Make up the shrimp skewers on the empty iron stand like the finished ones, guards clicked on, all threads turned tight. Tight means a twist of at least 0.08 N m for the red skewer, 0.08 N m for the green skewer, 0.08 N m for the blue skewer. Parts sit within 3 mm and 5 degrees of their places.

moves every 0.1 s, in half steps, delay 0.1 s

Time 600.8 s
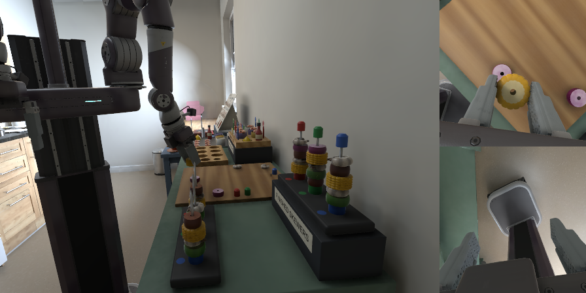C513 R393524363500600499406500466094e371403380 L474555437532591527566500425040e456434421

L486460392499516502500
L487462390500516500500
L493466391500516500500
L498466387497516501500
L505468387497516501500
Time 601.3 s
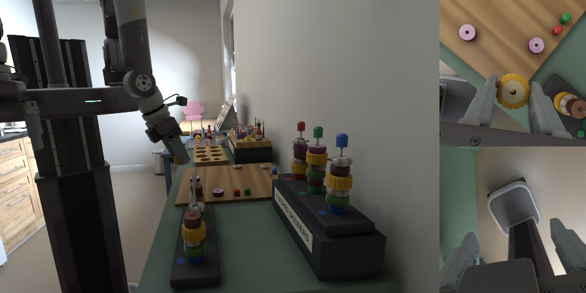C513 R393524363500600499406500466094e371403380 L470545409535591523554500416040e445425405

L510470388498516499500
L516472389500516500500
L521474390500516500500
L526476393498514499500
L527480401498514499500
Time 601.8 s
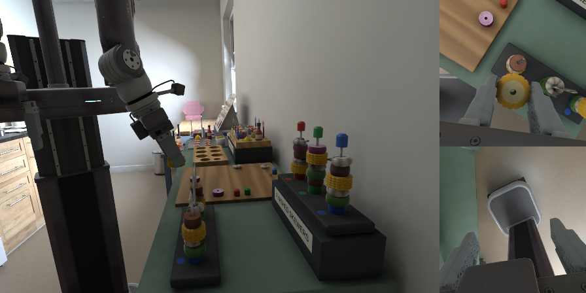C513 R393524363500600499406500466094e371403380 L473537377537591518541501409040e441424396

L525486423498512499500
L519490448498508499500
L509494475
hold
hold
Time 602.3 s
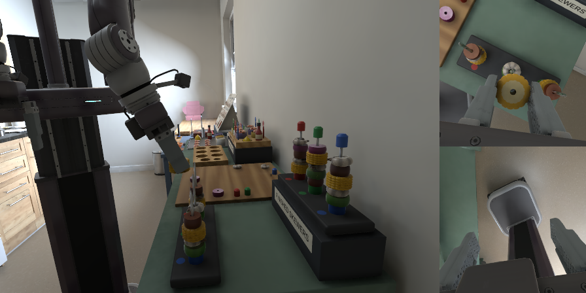C513 R393524363500600500406500466094e371403380 L478534361538591515535500406040e442427393

hold
hold
hold
L501498503
hold
L500498504
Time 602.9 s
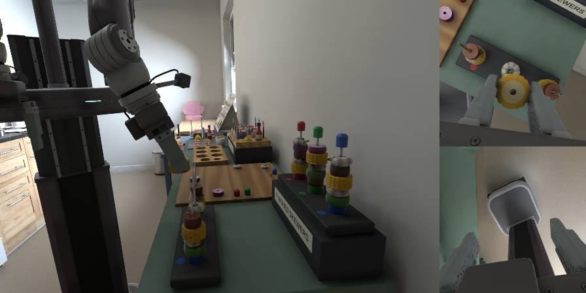C513 R393524363500600500406500466094e371403380 L478535361539591514535500406040e442427393

hold
hold
hold
L510500506499502502500
L521500511
L526500512
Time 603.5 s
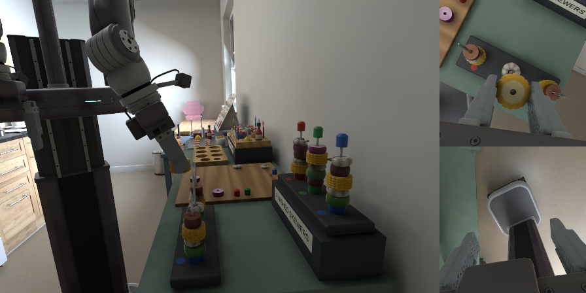C513 R393524363500600500406500466094e371403380 L479535362538591514534500406040e442427393

L524502511
L516504508
L506506506
L501510503
L499514502
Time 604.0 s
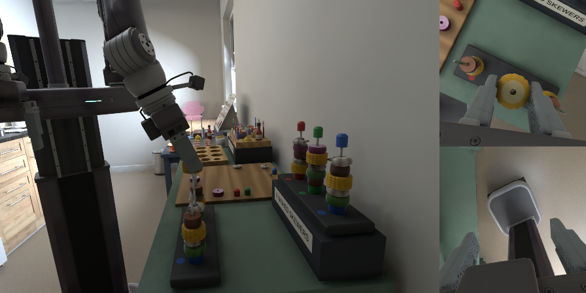C513 R393524363500600500406500466094e371403380 L484536364538592514534500406040e446428394

L499520502
L499526502
L498540503
L496550502
L496556502
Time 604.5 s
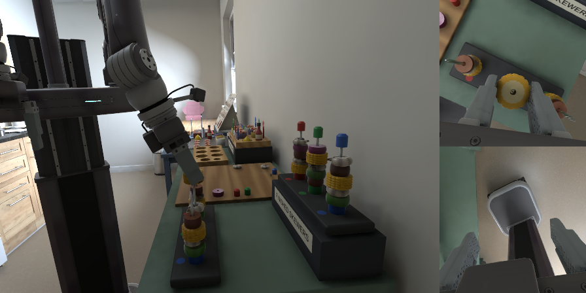C513 R393524363500600500406500466094e371403380 L484544364538591514534500406040e447435391

L497554501
L499540502
L499522502
hold
hold
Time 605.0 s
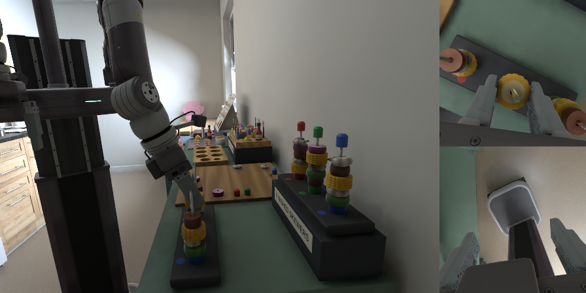C513 R393524363500600500406500466094e371403380 L484555364538591514534500406040e448442388

hold
hold
L499502502499500502512
hold
hold
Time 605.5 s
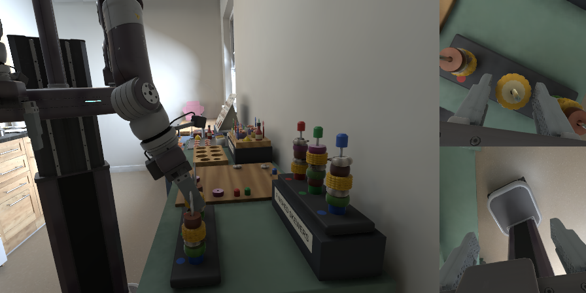C513 R393525363500600500406500466094e371403380 L484555364538592514534500406052e448443388

hold
L499496502
hold
hold
hold
L501480503
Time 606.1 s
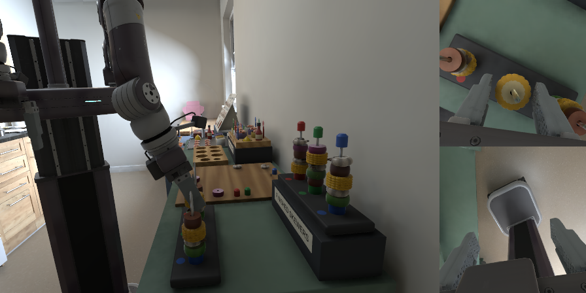C513 R393524363500600500406500466094e371403380 L484555364538592513534500406052e448443388

L502458504
L510430511
L520416520501500498497
L542430541
L561462565
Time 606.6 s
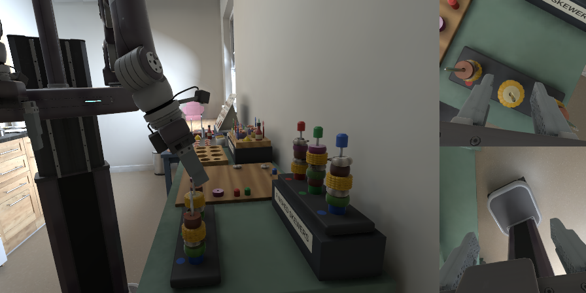C513 R393524363500600500406500466094e371403380 L487540366538591513533499406049e448432393

L557498586502498501500
L539524599
L519538604500498500500
L501544607500498500500
L489546607
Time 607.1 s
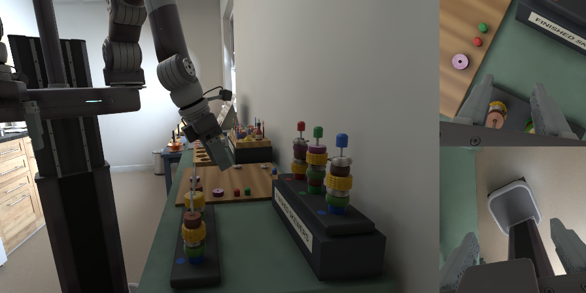C513 R393524363500600500406500466094e371403380 L499545393538592514535500406049e460428406

L485550602
L486558593500498500500
L489562581e526552531
Re500502500 L492556554e520548517
Re501500498 L493542529e509540508
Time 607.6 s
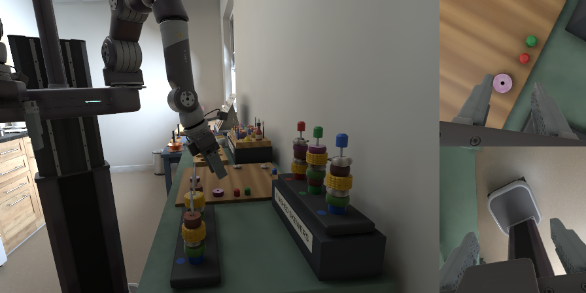C513 R393524363500600500406500466094e371403380 L497559414537592514536500407049e465437414

L495522511
L496506502
hold
hold
hold
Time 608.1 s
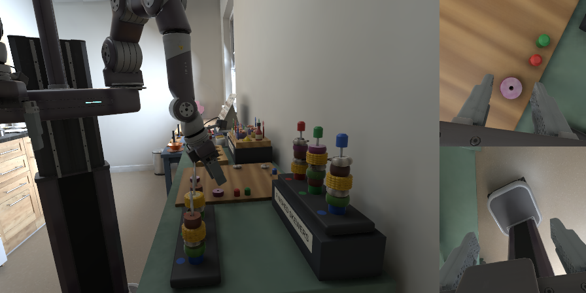C513 R393524363500600499406500466094e371403380 L496564416538592514536500407049e466443415

hold
hold
L498498499
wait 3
L496514500
L496528500503498499500
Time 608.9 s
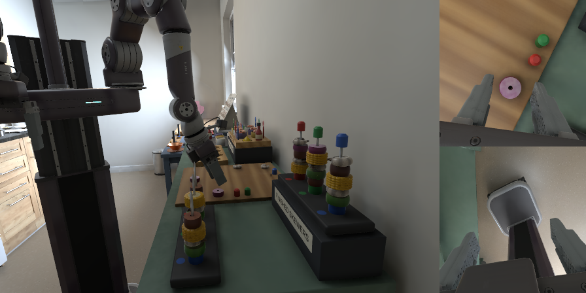C513 R393524363500600500406500466094e371403380 L496564415538592514536500407049e466444414

L494538501
L497536501
L497528501
L497516501
L496506502
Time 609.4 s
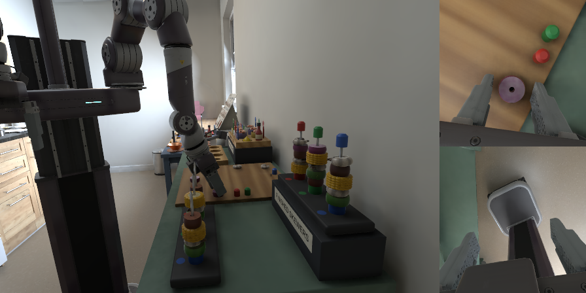C513 R393524363500600500406500466094e371403380 L496572415538591516537501407049e467451412

hold
hold
L500498500498500499481
hold
L497498501500500500500
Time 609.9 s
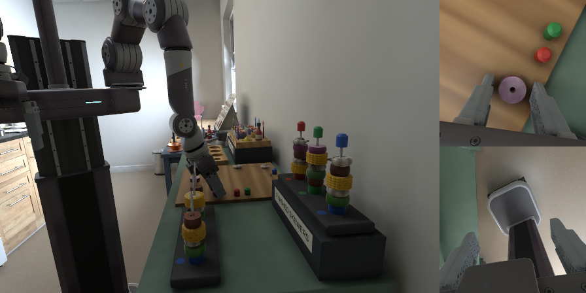C513 R393524363500600500406500466094e371403380 L496573415538591515536500407035e467452413

hold
hold
L499498502
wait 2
L497480501
L497460498498500499500
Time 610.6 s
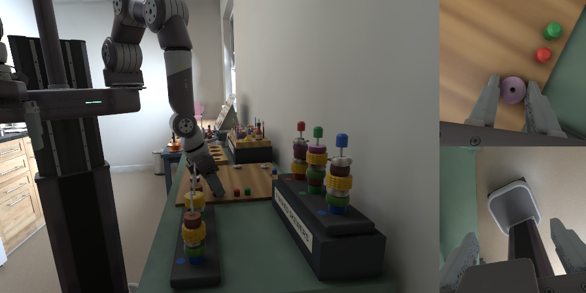C513 R393524363500600500406500466094e371403380 L496573415538591515536501407034e467452412

L492436495
L482420491
L470408481
L456410472
L444418462502502501500
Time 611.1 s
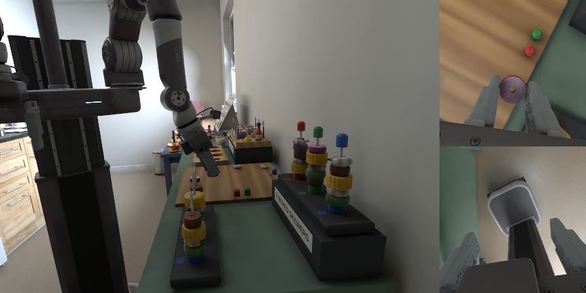C513 R393524363500600499406500466094e371403380 L490552411538591514536499407034e459431413

L436430452
L439440440
L449448427500502500500
L469458419
L490470415
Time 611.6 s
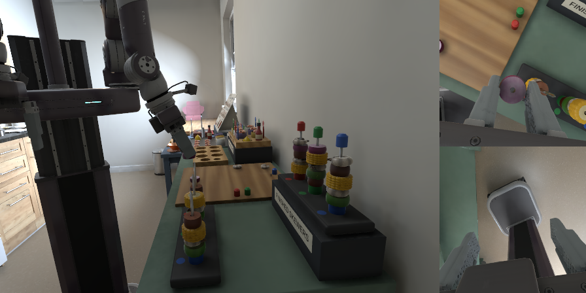C513 R393524363500600499406500466094e371403380 L477537397539591514535499406034e446419407

L502482430
L507492452499502502500
L506496475
hold
hold
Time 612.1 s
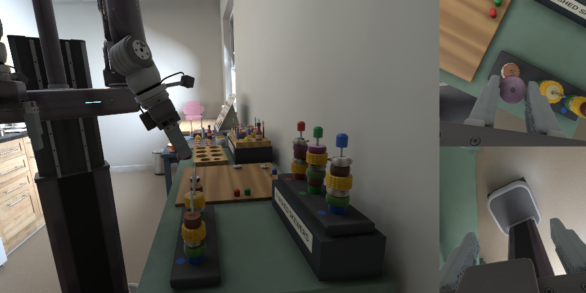C513 R393524363500600500406500466094e371403380 L477534383538592514534500406034e443419402

hold
hold
hold
L508500505
L518500509501500498500
L521500511
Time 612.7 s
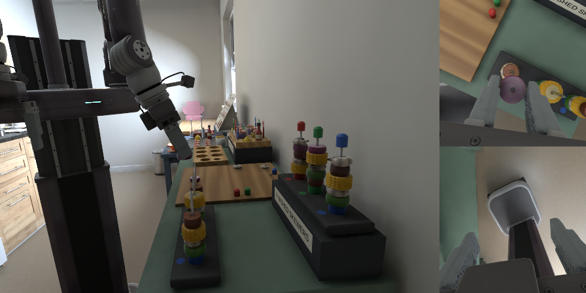C513 R393524363500600500406500466094e371403380 L478534383538592514534500406034e444419402

L520502510
L513504509
L507508504
L501512503
L499514502
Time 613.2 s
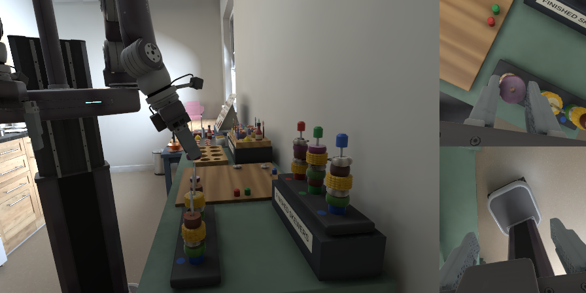C513 R393524363500600500406500466094e371403380 L482536385538591514534500406034e447420402

L499518502
L499526502
L499538502
L498546503
L497550501
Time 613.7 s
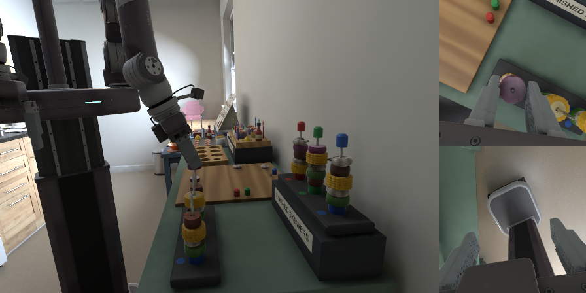C513 R393524363500600500406500466094e371403380 L482543385538591514534500406034e448426399

L497546501
L498534503
L498518503
L499506502
hold
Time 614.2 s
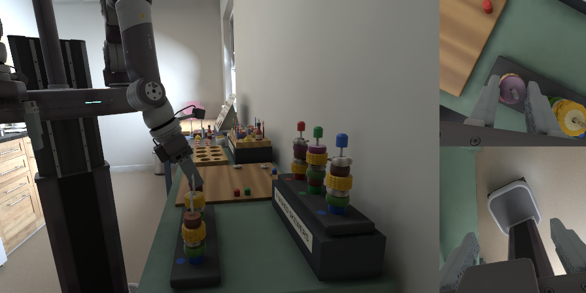C513 R393524363500600500406500466094e371403380 L482553385539591514534500406034e450435396

hold
hold
L499500502500500500512
hold
hold
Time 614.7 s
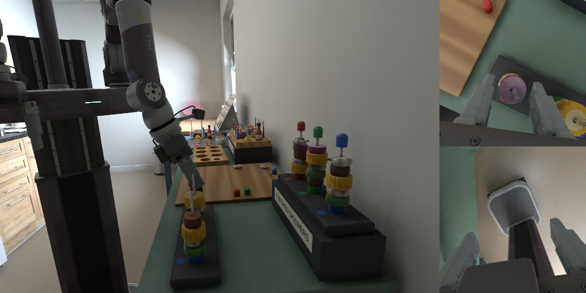C513 R393525363500600500406500466094e371403380 L482553385539591514534500406046e450435396

hold
hold
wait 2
L510486504500498500500
L524474511500496500505
L553474522500490500500
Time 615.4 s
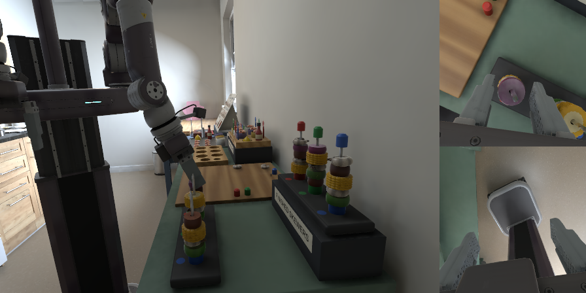C513 R393524363500600500406500466094e371403380 L484552385539591514535500406046e451434396

L578486533500486500500
L596500542500482500500
L600508547500482500500
L594512560498480499500
L583514574498480499500
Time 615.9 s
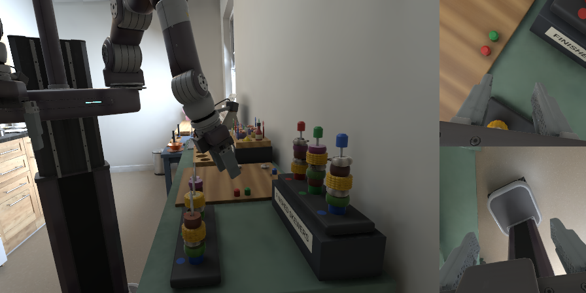C513 R393524363500600500406500466094e371403380 L509551397535592520549500413051e468435406

L571514586501480498500
L561514594501480498500
L553516600501480498500
L546516603501482498500
L538516607501482498500
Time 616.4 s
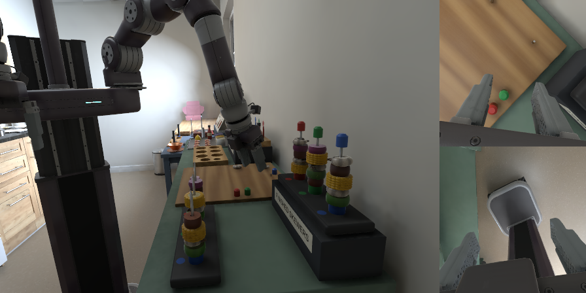C513 R393524363500600500406500466094e371403380 L525555421531591526564501423051e482440421

L534514610499482497500
L530514609501482498500
L530514609500482500500
L531514608500480500500
L530514609501480498500
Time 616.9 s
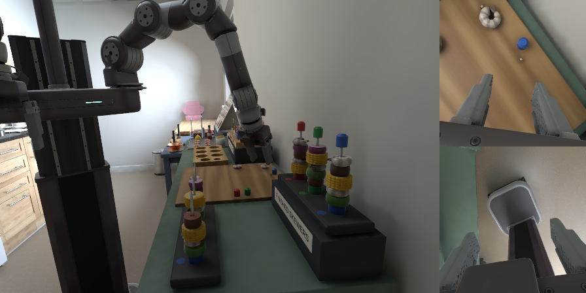C513 R393524363500600500406500466094e371403380 L535560450526592530576500435051e491444439

L528514605501482498500
L526512597501484498500
L520510577501488498500
L513504554501492498500
L506502528
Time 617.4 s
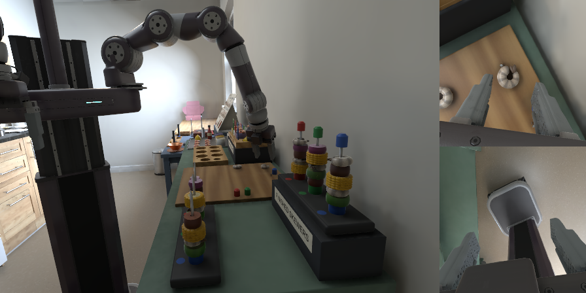C513 R393524363500600499406500466094e371403380 L541563471522592533583500444051e495449452

L502498508501498498500
hold
hold
hold
hold
L496498502
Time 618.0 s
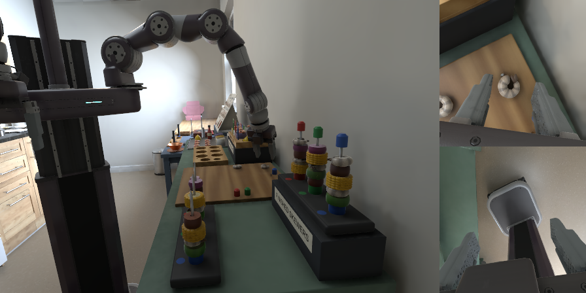C513 R393524363500600499406500466094e371403380 L542563473522591534584500446051e495450455

hold
hold
hold
L496514500
L496530500
L497538498499500502500
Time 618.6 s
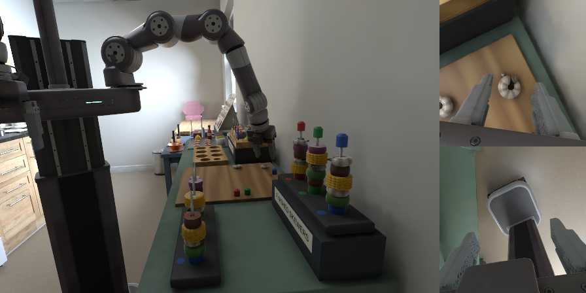C513 R393524363500600499406500466094e371403380 L542566474522591534584500446051e496453455

L498534499
L498526499
L497516501
L497506501
hold
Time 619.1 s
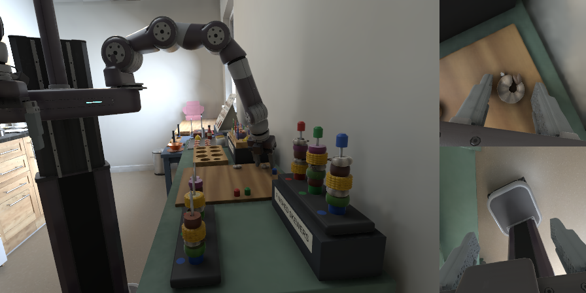C513 R393524363500600499406500466094e371403380 L542573473521592534584501446051e497459455

hold
L497498501501500498481
hold
hold
hold
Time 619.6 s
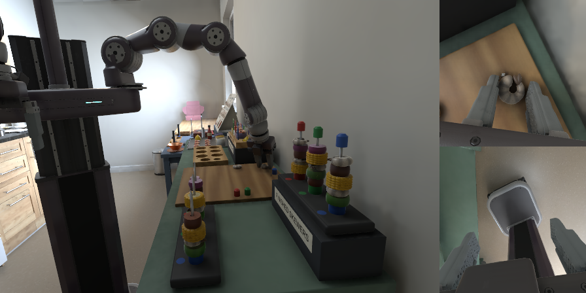C513 R393524363500600499406500466094e371403380 L542573473522591534584500446036e497459455

hold
hold
L494482491
L489466481498502499500
L476454459499506502500
L467450436499510502500
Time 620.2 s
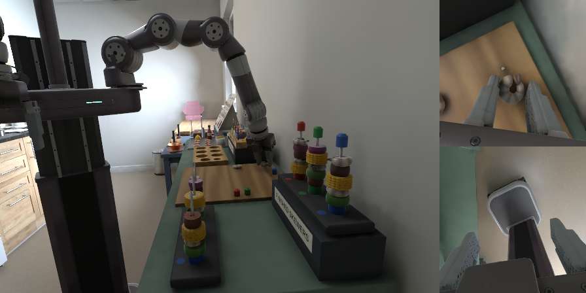C513 R393524363500600499406500466094e371403380 L541569471523591534583499445035e496456453

L461448420500512500500
L456450413500512500500
Re502500501 L453454411499512502500e476450437
L453458411499512502500
L455460410499514502500
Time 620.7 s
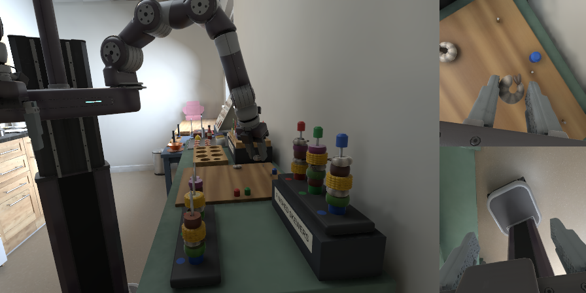C513 R393524363500600500406500466094e371403380 L530557449526591531577500436035e490442440

L454462409499514502500
L453460406500514500500
L453460406500512500500
L455460407499512502500
L455460407499514502500
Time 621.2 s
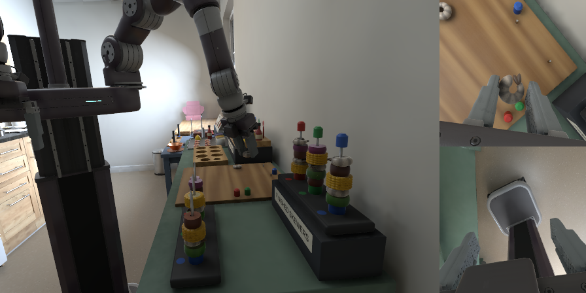C513 R393524363500600499406500466094e371403380 L519547425530591528569500427035e479431424

L453460406500514500500
L453462406500514500500
L454466404499514502500
L455468403499514502500
L455472403500514500500
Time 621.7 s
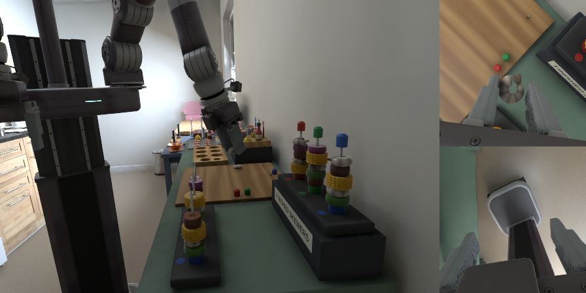C513 R393524363500600499406500466094e371403380 L506536397533591523558500419035e463424409

L454476402500514500500
L452480401499514502500
L453484403499514502500
L454488402497514501500
L453494399498514499500
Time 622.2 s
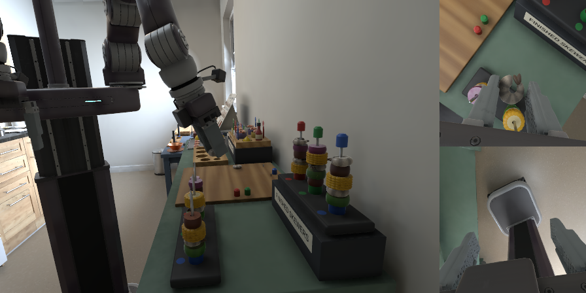C513 R393524363500600499406500466094e371403380 L495532375536591520549500413035e454424401

L453500399500514500500
L453502399499514502500
L456506405497512501500
L459508412498512499500
L468508432498510499500
